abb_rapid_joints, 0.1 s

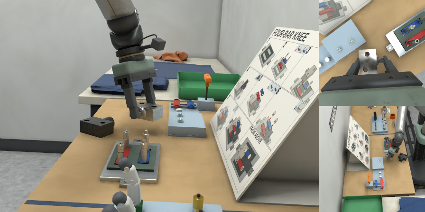R joints 82 40 52 104 -57 61 -65, 373 -409 58, -14 -26 -96, -87 49 0, 65. Torso joints 405. Camera -444 -470 282, 97 3 -25, 4 -100 4
MoveAbsJ [82.0,39.8,51.8,104.0,-56.5,61.0,-64.7], vmax, fine, tool0;
g_MoveTo 64.7;
Set_torso [404.9];

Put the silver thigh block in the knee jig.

MoveAbsJ [81.5,39.5,50.6,102.6,-53.5,64.2,-55.5], vmax, fine, tool0;
g_MoveTo 54.6;
